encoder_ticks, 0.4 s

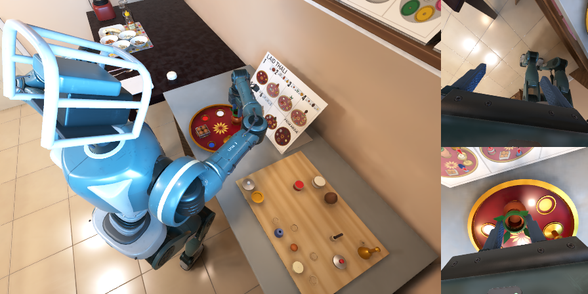R joints 85 11 -88 52 86 -87 73, 596 -87 82, 0 1 -100, -54 -84 -1, 44. L joints 109 91 -79 139 -66 109 -128, 247 329 238, 0 0 -100, 0 -100 0, 110. Torso joints 335. Base. Camera -77 -417 848, 48 31 -82, 53 -85 -1
3014,2177,1048,2643,3023,1053,2883,44,3293,3085,1148,3634,1294,3294,597,110,335,0,0,2048

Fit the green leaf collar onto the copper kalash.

3000,2174,1039,2637,3020,1070,2880,39,3288,3089,1144,3638,1286,3287,594,110,339,0,0,2048
